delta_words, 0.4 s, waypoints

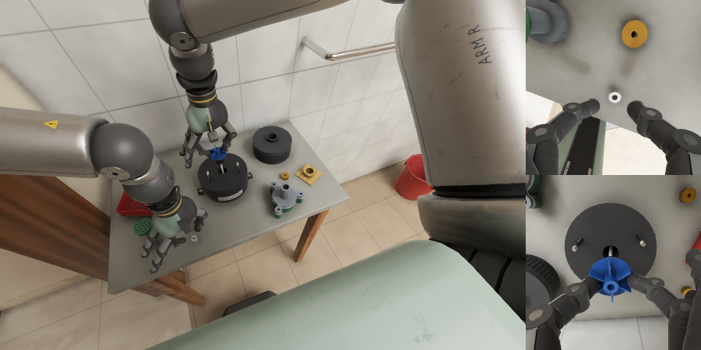R -126 392 387, -1 100 0, -92 0 -39, 28, tips 0 -24 145, 23 78 145, 0 22 147, -23 84 143. L -188 509 199, 0 100 0, 72 0 69, 27, tips 0 24 145, 23 -103 129, 0 -21 146, -23 -102 129. Base. Camera 556, 0 79 61, 100 0 0

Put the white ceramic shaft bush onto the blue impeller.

R down 10 tipnear 1 close 14t500518493i500500500m500471487r500505496 L up 1 cw 1 open 1t500501500i500499499m500499500r500499500 B500500500
